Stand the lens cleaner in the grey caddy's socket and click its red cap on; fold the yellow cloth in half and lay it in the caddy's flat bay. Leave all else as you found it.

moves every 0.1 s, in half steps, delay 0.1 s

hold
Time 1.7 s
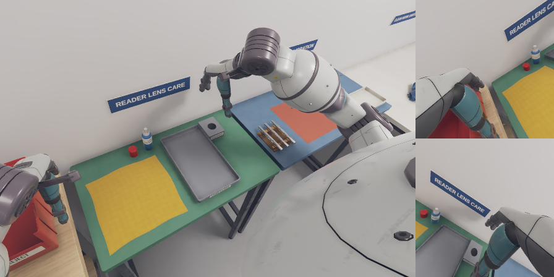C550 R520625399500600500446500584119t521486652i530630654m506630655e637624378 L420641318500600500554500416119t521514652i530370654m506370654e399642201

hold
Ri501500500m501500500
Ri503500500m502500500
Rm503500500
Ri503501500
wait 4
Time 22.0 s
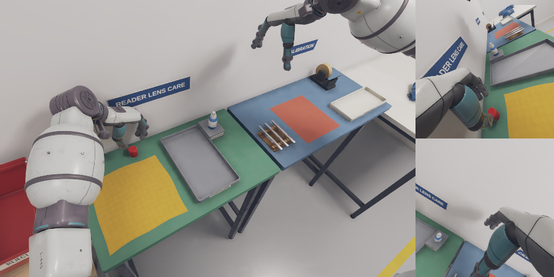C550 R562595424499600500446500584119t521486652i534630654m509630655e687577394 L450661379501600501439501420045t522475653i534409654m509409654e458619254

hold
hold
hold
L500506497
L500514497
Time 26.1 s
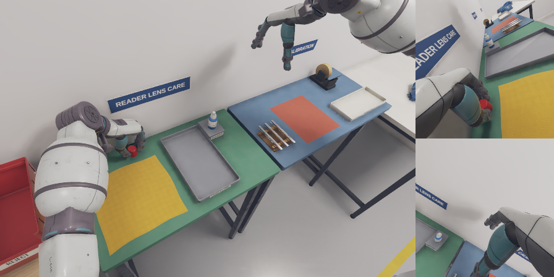C550 R562595424499600500446500584119t521486652i534630654m509630655e687577394 L450672378500600500439500420020t522464653i533425654m509422654e461623253

L519430505500498500500
L529416510500496500500
L537412514500496500500
L546414519500494500500t500479494m500512495
L557430526499492498500t500480495m500511496
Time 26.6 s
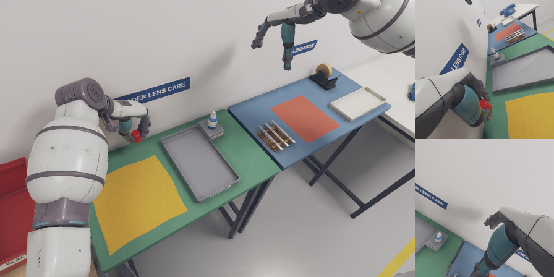C550 R563595424499600500446500584119t521486652i534630654m509630655e687577394 L457651381499600500442500419019t522464652i533426654m508422654e457618253

L569452532499490498500t500479494m500512495
L581470538500490500500t500480494
L593488543500488500500m499511495
L597496545502486499500t501477493i499509497m499513495
L599500547503486500500t501474491i499511496m499514494
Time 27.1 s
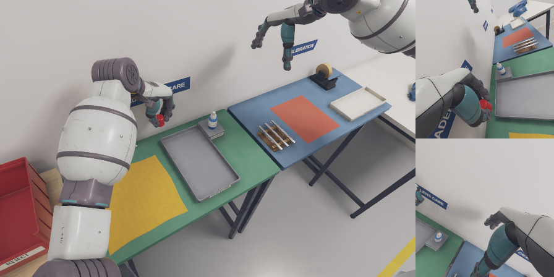C550 R562595424499600500446500584119t521486652i534630654m509630655e687577394 L478642391500600499450499413019t522464653i533426654m509422654e460618262

L599500547501488502500t502471490i498512496m500516493
L599500547501488502500
L599500544501486502500t501475492i498510497m500515494
L597500545502486499500t500481494i499506498m499512495
L592502545502488499500t500478493i499508497m499513495
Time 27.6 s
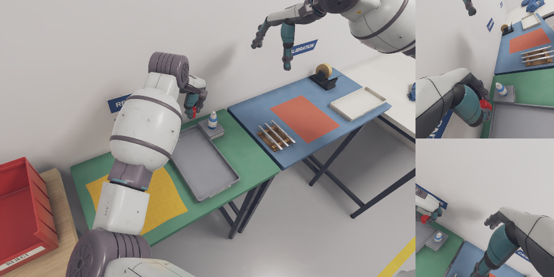C550 R562595424499600500446500584119t521486652i534630654m509630655e687577394 L504642404499600500462499407019t522464653i533427654m509422654e469623275

L582504539501490502500i499507497
L564504529501492502500t500480494i499506498m499512495
L541502519501494502500
L522502511500496500500
L508502504m500512495
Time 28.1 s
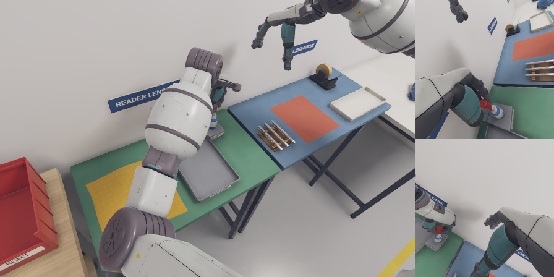C550 R563595424499600500446500584119t521486652i534630654m509630655e687577394 L521642412498600500470499405019t521463653i534427654m508421654e479625286

L502502499502500499500t500481494
hold
L500500500
hold
L501502502
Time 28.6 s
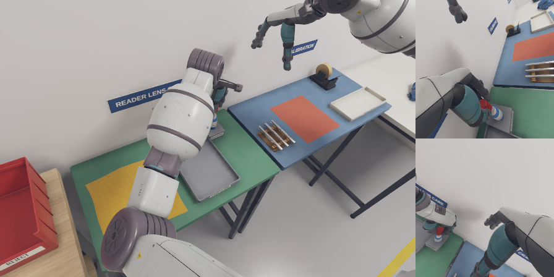C550 R562595424499600500446500584119t521486652i534630654m509630655e687577394 L522643413499600500470500405019t521463653i534427654m509421654e480626287

L503506500
L503510500500500503500
L502516499
L502522499
L500524500
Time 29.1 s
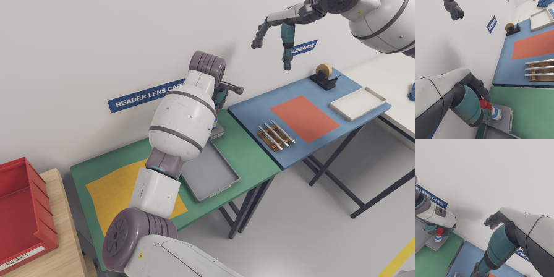C550 R563595424499600500446500584119t521486652i534630654m509630655e687577394 L522645413498600500470500405019t521463653i534427654m509421654e481626287

L500520500
L500518500
L500520500
L500518500
L502516499
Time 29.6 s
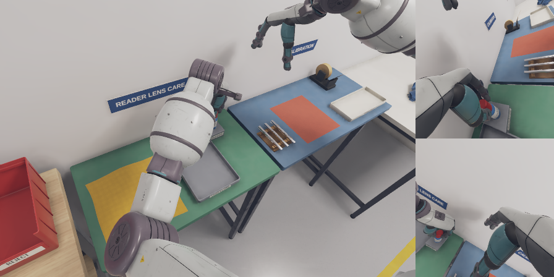C550 R562595424499600500446500584119t521486652i534630654m509630655e687577394 L522651413498600500470499405019t521463653i534427654m509421654e482629285

L500510500
L500506500t500479494i498507498m500513495
Lt501476492i498508497m499515494
Lt501473491i498510497m499516493
Lt502472490i498510496m499517493
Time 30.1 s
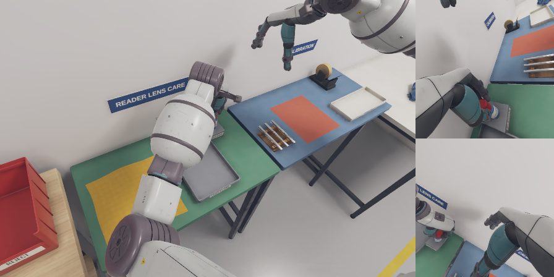C550 R563595423499600500446500584119t521486652i534630654m509630655e687577394 L523652413498600501470500405018t521464653i533427654m509422654e482629285

L498508501
L498512501
L500516500
L500524500
L498526501
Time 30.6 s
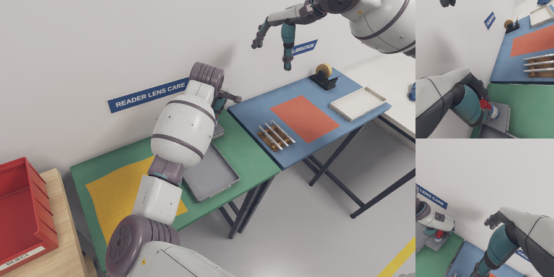C550 R563595423499600500446500584119t521486652i534630654m509630655e687577394 L523653413498600501470500405018t521463652i533428653m509422654e482629284

L497526500t503471490i498511496m499515494
hold
L497522500
L497514500
L497504500
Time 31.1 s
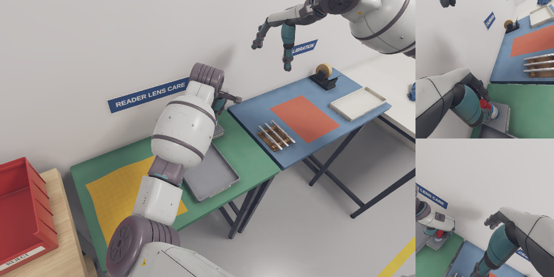C550 R563595423499600500446500584119t521486652i534630654m509630655e687577394 L523653413498600501470500405018t521463652i533428653m508422653e482630284

L498496501
L498490501
L500488500
L500490500t502477493i498508497m500512495
Lt502481494i499507498m500511496
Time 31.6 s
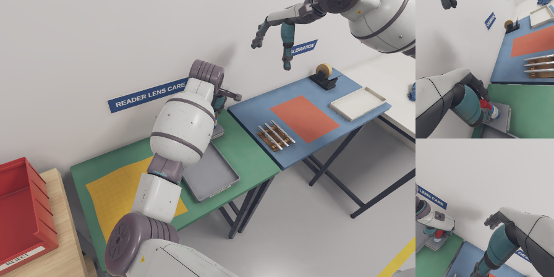C550 R562595424499600500446500584119t521486652i534630654m509630655e687577394 L522651413498600500470500405018t522463652i533428653m508421654e482629285

hold
hold
hold
L499504498
L500506497
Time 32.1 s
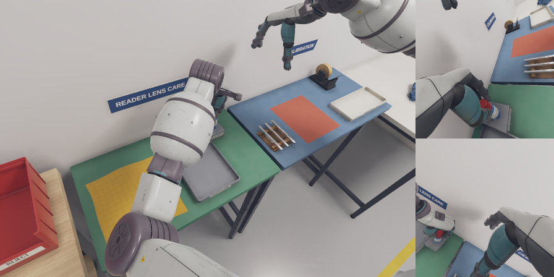C550 R562595424499600500446500584119t521486652i534630654m509630655e687577394 L522651413498600500470500405018t523463652i534427654m508421654e482629285

L502508499
L500508500t500486496i498506498m500508497
L500506500t500495499i499502499m500503499
L500506500t500501500i500499500m500499500
hold
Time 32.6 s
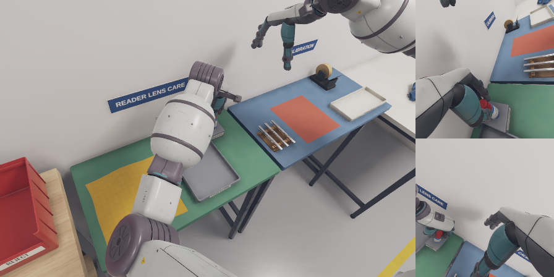C550 R562595424499600500446500584119t521486652i534630654m509630655e687577394 L522652413498600501470500405020t522464653i534427654m508421654e482629285

R499502498 Li500499500m500499500
R495506494500498500500 L500502500t500500499i500499500m500499500
R486512486500494500500t500501501i500498501m500498500 L500498500t500502500i500497500m500497500
R472520471500486500500t500505501i500495501m500495500 L499484498t500507500i500489500m500493500
R459530456500480500500t500508501i500491501m500492500 L498468497t500511501i500484501m500489500
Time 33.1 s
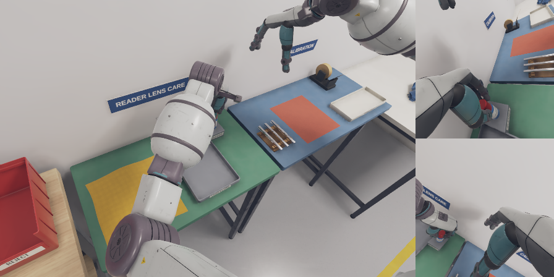C550 R561597421499600500443500582119t521487652i534629654m509629654e686577394 L523652413498600500470499405025t522466652i534424654m508418655e482629285

R447538440500474500500t500510501i500491500m500490500 L487458487500504500500t499510501m500492500
R438546432500470500500t500510500i500493499m500489500 L473462476500508500500t499501501i500497501m501500500
R433548426500468500500t500511500i500493499m500489500 L450472463499512498500t499501500i500499500m501500500e457480468
R433550426500466500500t500511500i500492500m500489500 L432484450499516498500t500503500i500496500m500497500
R433548426500466500500t500506500i500490500m500495500 L417494441499518498500t500508500i500492500m500491500
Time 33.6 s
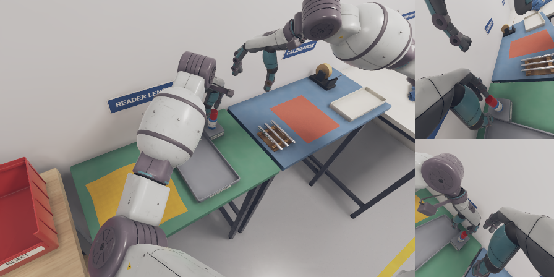C550 R545608404500600500423500564091t522502653i534615655m509614654e678584395 L515643406497600501463500407043t521474653i534411655m509411655e476625282

R433548426499468498500t500505500i500495500m500495500 L410502436499520498500t500511500i500489500m500489500
R433548426498468501500t500503500i500496500m500497500 L408502435499522498500t500512500i500489500m500489500
R434548427498468501500t500507500m500496500 L406504434498522497500t500510500i500490500m500491500
R437548427500468500500t500501500i500499500m500499500 L406504434498522497500t500506500
R434548427500466500500t500505500i500497500m500497500 L406502434499522498500t500502500m500497500
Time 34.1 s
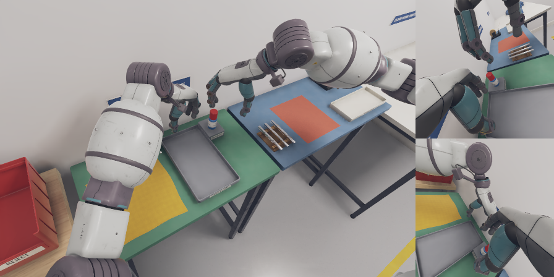C550 R528621383500600500407500538075t522511653i534607655m509607655e663593396 L491642389499600501446500416073t521489653i534395655m509396655e463621264

R434548427498466501500t500498500i500499500m501500500 L406502434499522498500
R434548427498468501500 L406504434497522500500
R436548426500468500500i500501500m500501500e432536488 L408504435497522500500
R436548426500468500500t500499500 L409504437499522498500
R434548427498468501500 L410514439499522498500
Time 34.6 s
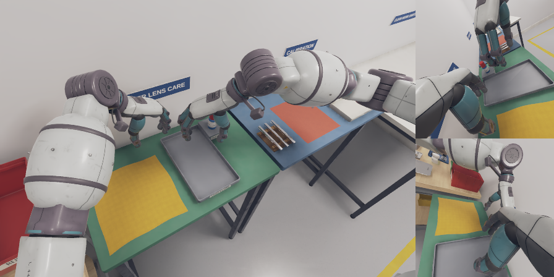C550 R510634363500600500400500508076t521510653i534606655m509606654e645601394 L467643371499600501430500429076t521490653i534394655m509394655e454616248

R433548426498468501500 L414526440497520500500
R434548427500468500500 L429536449497516500500
R435546429500468500500 L443540461497514500500
R441544432498470501500e429504488 L462534474497510500500
R446540438498472501500e431466504 L478522485
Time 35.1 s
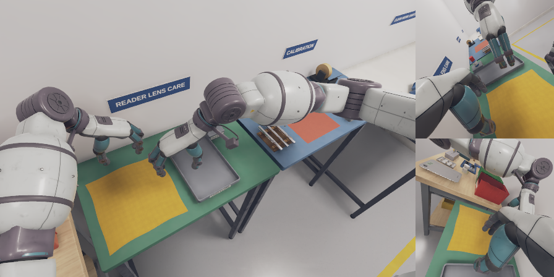C550 R493646343501600500403501478076t521510653i534606655m509606655e625607390 L448651357501600500419501442076t521490653i534394655m509394655e451613239

R451534445500474503500e428416522 L491512492498502501500
R455530449500478503500e423378528
R461528457500482500500e421368522 L499502498
R472522471499486498500e435388511
R483512482498492501500e455420505 L500500500
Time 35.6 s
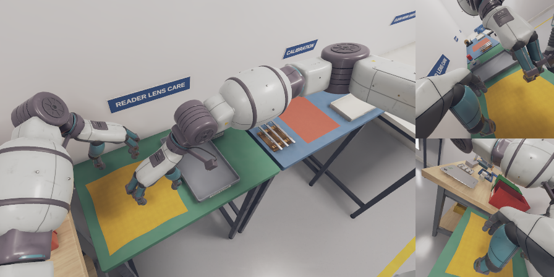C550 R481655328501600501410501457076t521510653i534606655m509606655e604585393 L446653355500600500418500443076t521490653i534394655m509394655e451613238

R493504495498496501500e481458502
Re496488501
hold
hold
R493510491e489496496 L502518499
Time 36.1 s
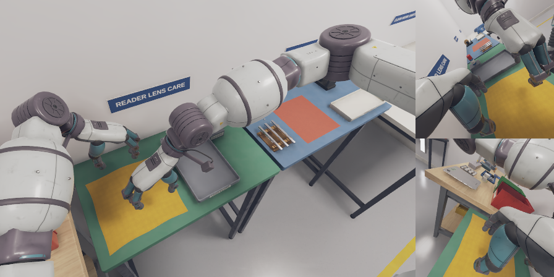C550 R479656327500600500411500455076t521510653i534606655m509606655e598574394 L446653355500600500418500443076t521490653i534394655m509394655e451613238

R485522481500498500500e474490490 L503538498
R479536471500494500500e456484484 L508560494
R474544467500492500500e444478478 L509572493503500500500
R474548467500494500500e443480476 L511572494
R480548475500494500500e451486477 L506562495
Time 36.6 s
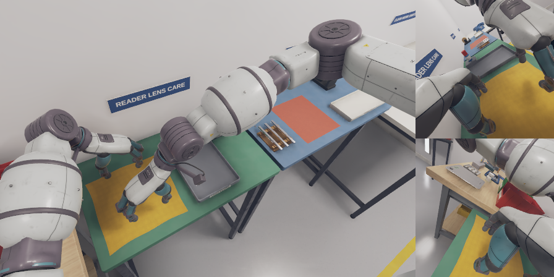C550 R475665320501600500413500451076t521510653i534606655m509606655e589571390 L448667354500600500418501443076t521490653i534394655m509394655e454617237

R489548486e468498482 L503544498
R496544495e484510487 L503530500
R503534500e495514494 L503520500
R501520502e498508497 L501514502
R500510500e500504500 L500510500
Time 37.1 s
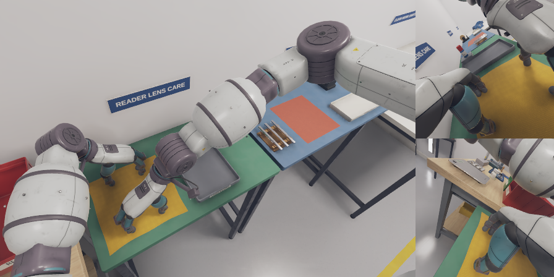C550 R473676318500600500414500449076t521510653i534606655m509606654e581571386 L449675354500600501418500443076t521491653i534394655m509394654e456621236

R500508500500500500500e500502500
Lm500499500
hold
Rt500502500i500499500m501499501 Lt500498500i500500499m500501500
Rt500505500i500495500m500495501 Lt500494500i500504500m500505500
R501508502500500500500t500509500i500492500m500492500 L497506500t500491500i500508500m500509500
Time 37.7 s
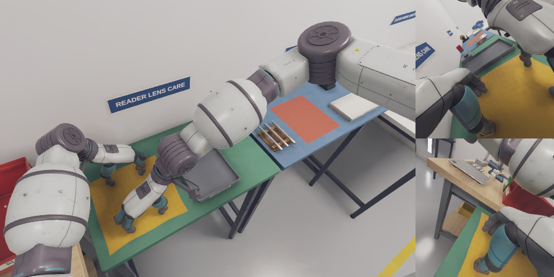C550 R472676317499600499414499449075t521510653i533605655m509606654e581571386 L449675354500600501418500443076t521491653i534394655m509394654e456621236

R501508502t500512500i500489500m500489500 Lt500488500i500510500m500512500
R501506502t500501500i500489500m501500500 L497506500500500497500t501500500i500512500m500499500
Rt500499500i500488500 L498506501i500512500m500494500
Ri500488500m500506500 Li500511500
Ri500487500 Li500511500
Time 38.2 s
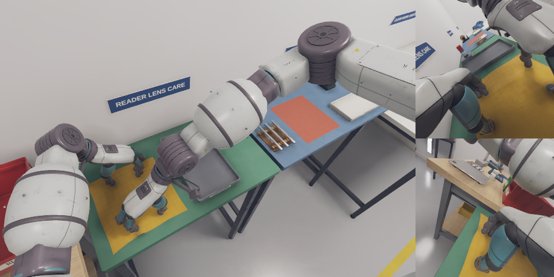C550 R472676317499600499414498449065t521513653i533595655m509601654e581571386 L449675353500600501418501443066t521489653i534406655m509398654e456621236

Rt501505500i500497499m500497500 Lt501495500i499503499m500503500
Rt501516499i499494498m500491499 Lt501485499i499506498m500508499
Rt502525497i499490497m500486498 Lt501475498i498509497m500513498
Rt502527497i499489498m499487498 Lt502472497i499510498m500512498
Rt502524496i499490498m500489498 Lt502475497i499510499m500510499
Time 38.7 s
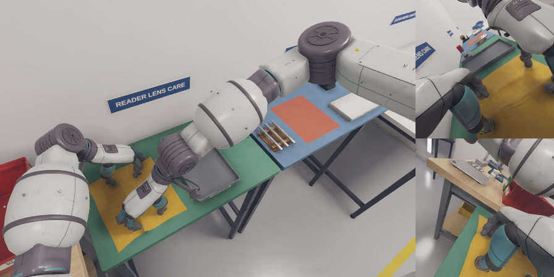C550 R473676318499600499414499449052t521519653i533586654m509596654e581571386 L448675353500600501418500443055t521484653i533414653m509403653e456621236

Rt501517497i499490499m500491499 Lt502480497i500509499m500509499
Rt501511498i500490499m500491499 Lt501485497i500509499m500509499
Rt500508498i500490498m500493499 Lt500488498i500509499m500508499
Rt500507498i500491498m500493499 Lt500491498i499509499m499508499
Rt500506499i499492499m500494500 Lt500492498i499508499m499507499
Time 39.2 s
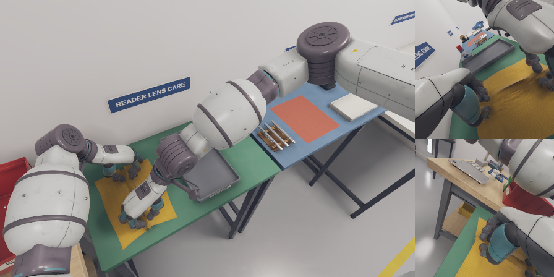C550 R472676317499600499414499449009t523547649i533572652m509580651e581571386 L449676354501600501418501443013t523456649i533428652m509418651e456621236

Rt500502500i499495500 Li499507499m500506500
Rt500499502i500497501m500499501 Lt500500501i500503500m500502501
Rt500497502m500500501 Lt499504502i500501501m500500502
Rt499495503 Lt499506503m500499502
Rt499495502i500499501m500500502 Lt499506503i501500502
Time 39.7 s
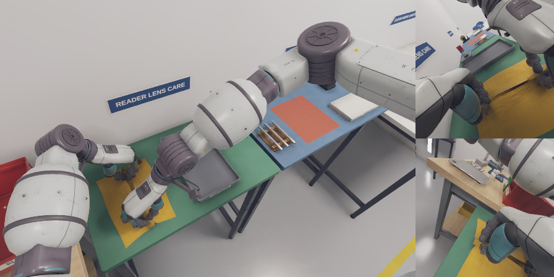C550 R472676317499600499414499449004t523547650i533567653m509575652e581571386 L448676354501600501418501443002t523452649i532435652m508425652e456621236

R501502502t499496502 L500500500t499506502
R501500502t500497501 L500498500
R500498500 Li501500501m500500501
R500498500i501499500 L500498500t500502501
Rt500498500 Lt500502501
